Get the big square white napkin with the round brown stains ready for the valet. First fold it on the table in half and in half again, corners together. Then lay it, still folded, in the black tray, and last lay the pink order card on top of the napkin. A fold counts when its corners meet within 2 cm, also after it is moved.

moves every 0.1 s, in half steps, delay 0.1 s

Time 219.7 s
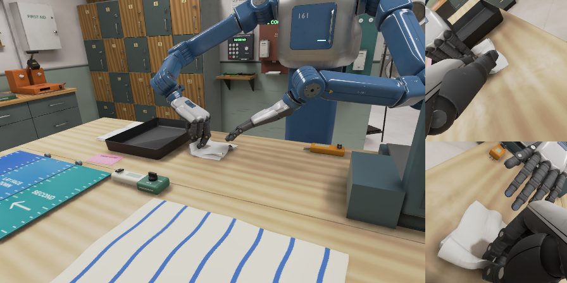C521 R483594498500600500589500455001t522552678i534574679m509575679r486561579l469559572e462513615 L547590468501600500584499446042t579353605i538296637m506282645r475294638l444326620e679541467

L472480409500528500500
L475482418497526500500
L483486439497520500500
L488490460497512500500
L496494480497506500500
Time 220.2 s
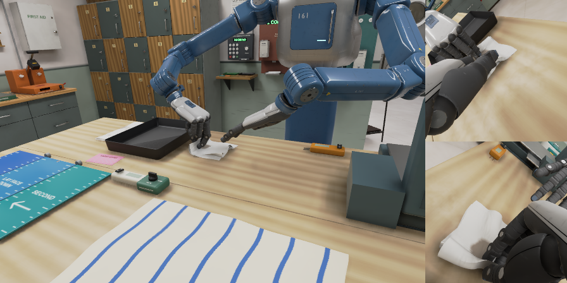C521 R483594498500600500589500455001t522552678i534574679m509575679r486561579l469559572e462513615 L539586447501600500569500427042t579353605i538296637m506282645r475294638l444326620e660530460

hold
hold
hold
L489516503500498500500
L473536506
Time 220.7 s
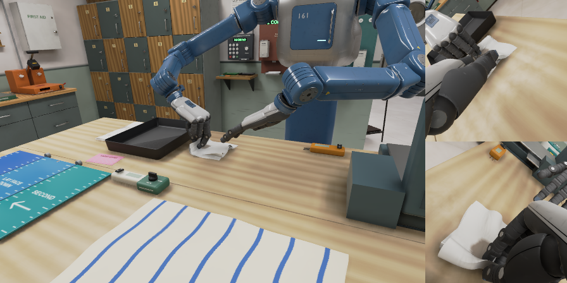C521 R483594498500600500589500455001t522552678i534574679m509575679r486561579l469559572e462513615 L539586445501600499568499426042t579353605i538296637m506282645r475294638l444326620e658528459

L465548509
L464546507
L472540507499498501500
L483530506
L496522504
